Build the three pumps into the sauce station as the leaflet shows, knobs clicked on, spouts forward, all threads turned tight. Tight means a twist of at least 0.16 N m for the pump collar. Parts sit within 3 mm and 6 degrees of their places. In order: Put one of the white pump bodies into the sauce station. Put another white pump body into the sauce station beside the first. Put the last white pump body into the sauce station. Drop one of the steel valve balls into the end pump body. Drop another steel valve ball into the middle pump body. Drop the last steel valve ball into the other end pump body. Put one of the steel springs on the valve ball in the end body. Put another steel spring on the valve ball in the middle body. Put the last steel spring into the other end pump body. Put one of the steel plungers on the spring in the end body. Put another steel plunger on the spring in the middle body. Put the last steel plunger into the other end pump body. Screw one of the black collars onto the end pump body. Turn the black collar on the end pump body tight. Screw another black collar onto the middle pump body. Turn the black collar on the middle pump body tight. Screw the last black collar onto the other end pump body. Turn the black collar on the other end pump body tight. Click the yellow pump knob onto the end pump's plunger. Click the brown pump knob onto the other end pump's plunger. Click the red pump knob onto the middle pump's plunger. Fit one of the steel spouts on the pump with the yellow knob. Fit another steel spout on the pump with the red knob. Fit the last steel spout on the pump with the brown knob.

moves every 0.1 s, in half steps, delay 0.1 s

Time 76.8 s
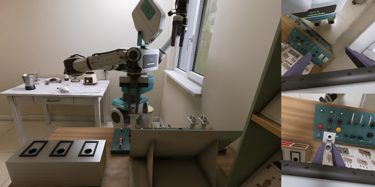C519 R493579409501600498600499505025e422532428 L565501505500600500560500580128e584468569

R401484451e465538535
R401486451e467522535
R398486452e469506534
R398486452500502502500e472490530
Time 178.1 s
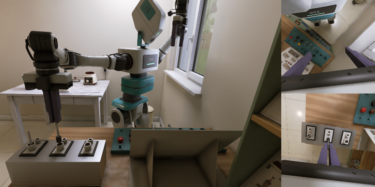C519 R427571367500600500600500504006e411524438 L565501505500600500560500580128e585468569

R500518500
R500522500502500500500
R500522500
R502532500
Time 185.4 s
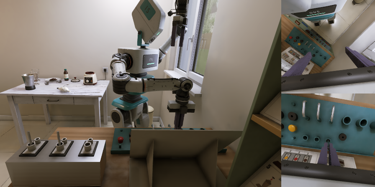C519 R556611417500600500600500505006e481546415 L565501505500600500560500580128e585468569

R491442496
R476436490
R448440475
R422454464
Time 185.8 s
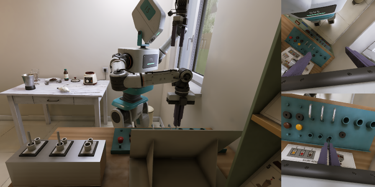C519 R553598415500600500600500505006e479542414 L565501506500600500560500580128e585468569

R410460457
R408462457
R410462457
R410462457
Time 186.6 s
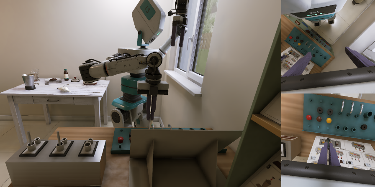C519 R513581397500600500600500505006e445534416 L565501505500600500560500580128e585468569

R406470454
R406476454498502500500
R404482456
R402484455
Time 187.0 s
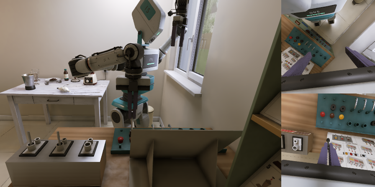C519 R492575387501600500600499504006e432530422 L565501505500600500560500580128e585468569

R402484453
R404486454
R404488454
R408490457e480500514
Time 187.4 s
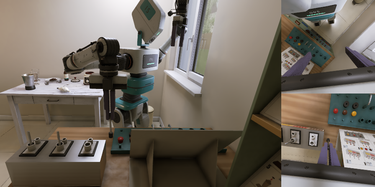C519 R471571377501600500600499504006e422528428 L565501505500600500560500580128e585468569

R421494462500502502500e487502509
R437498470e493502504
R460500480
R476502488
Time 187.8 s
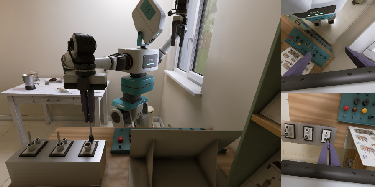C519 R455570369501600500600499503006e419528430 L565501505500600500560500580128e584468569

R489502495
hold
hold
hold
R502508500
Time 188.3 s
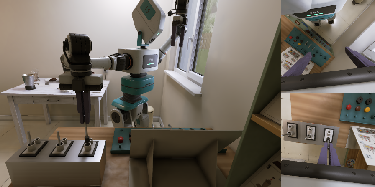C519 R453571368500600500600500503006e419528431 L565501505500600500560500580128e584468569

R502518500
R500522500
R500522500
R500532500
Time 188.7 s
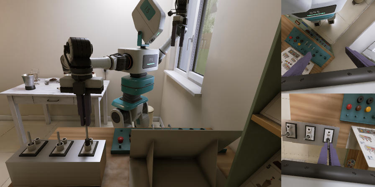C519 R453574368500600500600500503006e418528431 L565501505500600500560500580128e585468569

R500542500
R500548500
R500548500
R500538500
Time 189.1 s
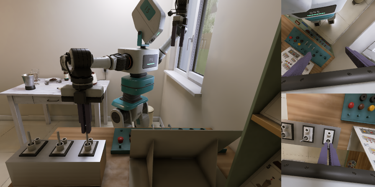C519 R453582368500600500600500503006e417527433 L565501505500600500560500580128e585468569

R500524500
R500510500
R500502500
hold
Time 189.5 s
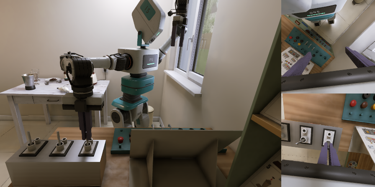C519 R453588368500600500600500503006e416527433 L565501506500600500560500580128e585468569

hold
R500500500502500500522
hold
hold
hold
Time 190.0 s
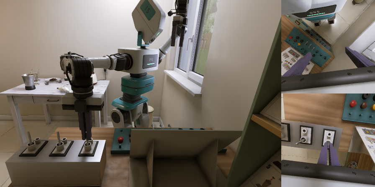C519 R453588368500600501600500503006e416527433 L565501505500600500560500580128e584468569

hold
hold
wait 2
R500482500
R501462502
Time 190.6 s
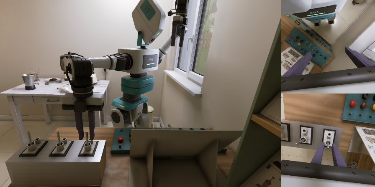C519 R453588368500600501600500503028e416527433 L565501505500600500560500580128e584468569

R509446515500494500500
R519444531500488500526
R534474556500482500500
R548512574500476500500e476500521
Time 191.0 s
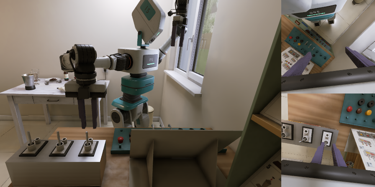C519 R456577373500600500600500509028e416527433 L565501505500600500560500580128e584468569

R548542580500472500500
R549556578500472498500
R547562577502474499500
R547562575502474499500
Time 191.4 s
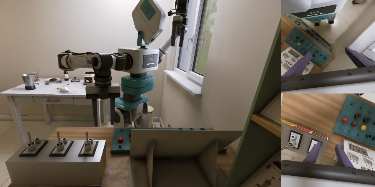C519 R467586390500600499596500529054e411526439 L565501506500600500560500580128e585468569

R547562575502474500500
R549560576502474500500
R547560575502474499500
R547560575500476498500
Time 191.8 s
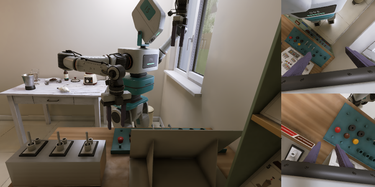C519 R477600406499600500588501547054e410525439 L565501506500600500560500580128e585468569

R547560575500476498500
R547560575500474498500
R546558573500474498500
R543554570500476498500
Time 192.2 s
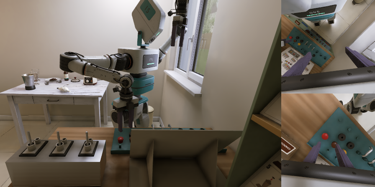C519 R487613423500600500578501563054e415527434 L565501505500600500560500580128e585468569

R537546559502480500500
R528536544502484500500
R520524530500490498500
R510512519500494498500
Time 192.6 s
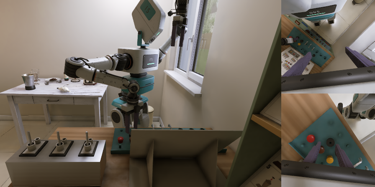C519 R495622434499600500568500573054e423531427 L565501505500600500560500580128e585468569

R504504509
R501502502
hold
hold
R496516499
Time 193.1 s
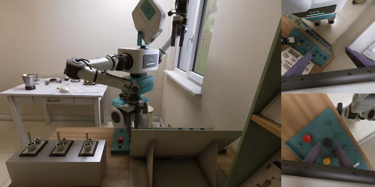C519 R496623436500600500567500574054e425532426 L565501505500600500560500580128e585468569

R497532497
R499534498
R500524500
R498512501
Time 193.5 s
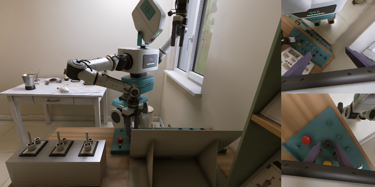C519 R495629436500600500567500574054e426534425 L565501505500600500560500580128e585468569

hold
hold
R502500499500500500460
R502500499500500500460
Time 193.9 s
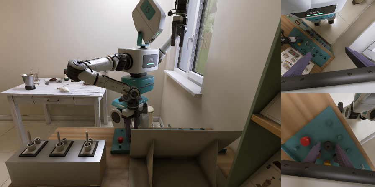C519 R495630436500600500567500574054e426534425 L565501505500600500560500580128e585468569

R500500500500500500460
R500500500500500500460
R500500500500500500490
R500500500500500500490
R500500500500500500490
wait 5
R500480500
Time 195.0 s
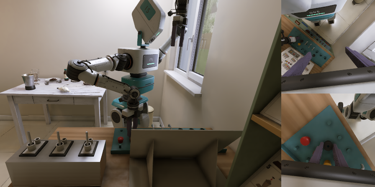C519 R495630436500600500567500574035e426534425 L565501505500600500560500580128e585468569

R498462500500498500500
R484448490500492500500
R468442478500484500500
R451448463500474500500e443474546
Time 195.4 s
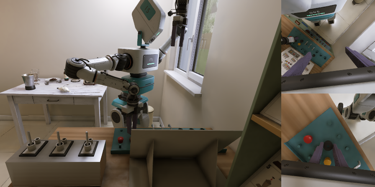C519 R494623435500600500565500576035e423531427 L565501505500600500560500580128e585468569

R437460456500468502500
R432466450500464500500
R430466450500464500500
R432464450500464502500
